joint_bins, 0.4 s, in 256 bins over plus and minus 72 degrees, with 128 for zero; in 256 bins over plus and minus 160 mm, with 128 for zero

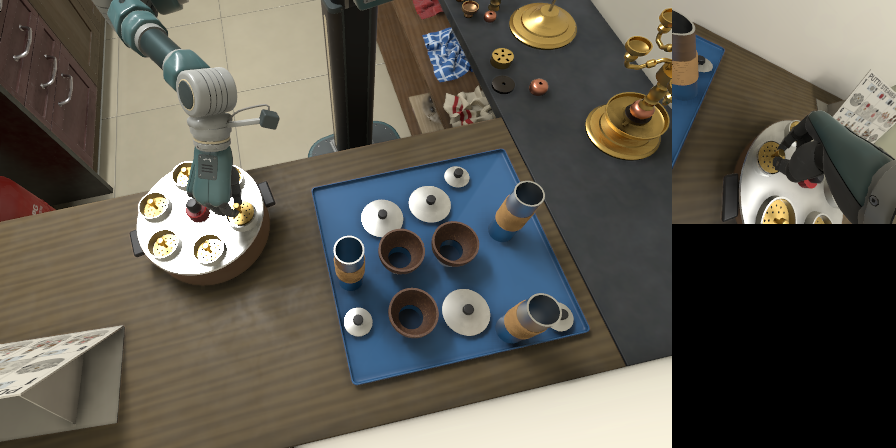R joints 111 103 -110 122 -122 72 -122, 409 -450 138, -2 3 -100, 84 -54 -4, 1, tips 16 34 124, 16 56 125, 7 45 63, -10 43 56, -22 41 51. Torso joints 651. Base. Camera 825 -373 811, -41 12 -90, 37 93 -5

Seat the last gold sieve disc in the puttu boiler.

125 128 125 128 124 123 131 0 128 128 128 128 128 128 128 128 128 128 128 128 128 128 128 128 128 128 128
